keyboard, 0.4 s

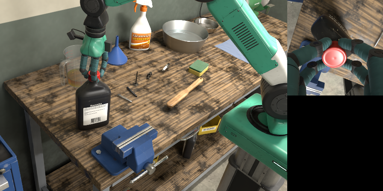R -94 586 849, -1 100 1, 29 -1 96, 9, tips 20 -12 144, 18 13 145, -18 15 145, -18 -19 145. Camera 804, 7 61 79, 99 -12 0

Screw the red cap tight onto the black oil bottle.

> d2 f16 s1 e3 x9
